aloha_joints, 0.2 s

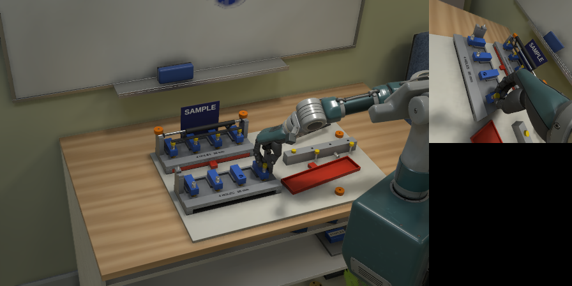R joints 100 58 -109 115 65 -50 48, 541 -143 97, -1 2 -100, 94 34 0, 7, tips 15 36 124, 24 60 126, 6 56 125, -10 42 57, -22 41 52. Torso joints 577. Camera -320 953 1197, 56 -57 -60, -69 -72 4
[1.750, 1.008, -1.900, 1.999, 1.128, -0.866, 0.840, 0.08, 0.015, 0.036, 0.124, 0.024, 0.060, 0.126, 0.006, 0.056, 0.125, -0.010, 0.042, 0.057, -0.022, 0.041, 0.052, 0.577]

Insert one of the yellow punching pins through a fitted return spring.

[1.750, 1.008, -1.900, 1.999, 1.128, -0.866, 0.840, 0.11, 0.015, 0.034, 0.124, 0.023, 0.063, 0.126, 0.006, 0.059, 0.125, -0.011, 0.042, 0.057, -0.021, 0.041, 0.052, 0.577]
